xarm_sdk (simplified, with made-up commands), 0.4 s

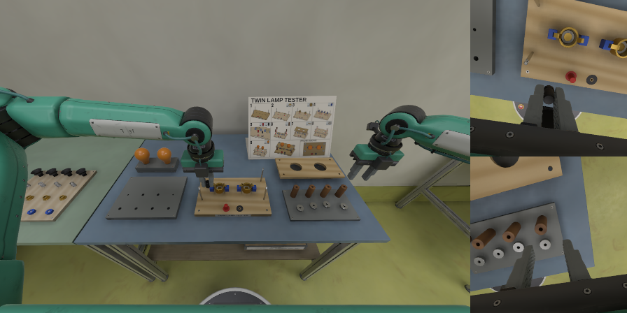R 491 -424 141, -1 0 -100, -6 -100 0, 38. L 454 88 152, 0 0 -100, 1 -100 0, 14. Base. Head 0 42. Camera 138 -1 553, 74 0 -67, 0 -100 0
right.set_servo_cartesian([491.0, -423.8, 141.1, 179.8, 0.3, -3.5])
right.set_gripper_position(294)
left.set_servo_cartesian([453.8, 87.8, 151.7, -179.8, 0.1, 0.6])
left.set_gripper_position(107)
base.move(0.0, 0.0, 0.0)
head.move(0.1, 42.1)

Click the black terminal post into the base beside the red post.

right.set_servo_cartesian([491.0, -424.1, 141.2, 179.8, 0.3, -3.5])
left.set_servo_cartesian([441.9, -2.5, 136.4, -180.2, 0.0, 0.5])
left.set_gripper_position(0)
head.move(-0.1, 42.1)
